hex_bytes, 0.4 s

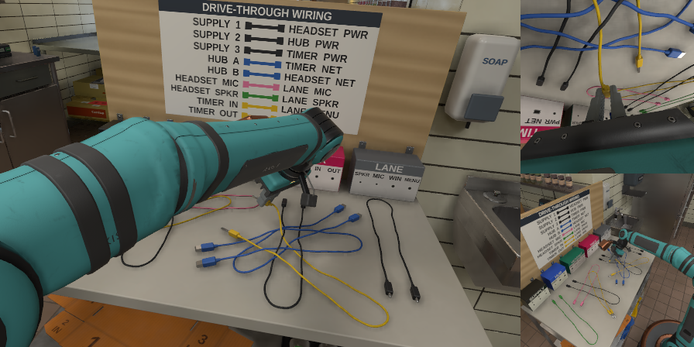R 38 406 660, -34 87 37, -75 0 -67, 12. Base. Camera 490, 3 46 89, 100 -6 0

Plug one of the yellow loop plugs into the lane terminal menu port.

9C341C69A93C7FEA06FFC800800800
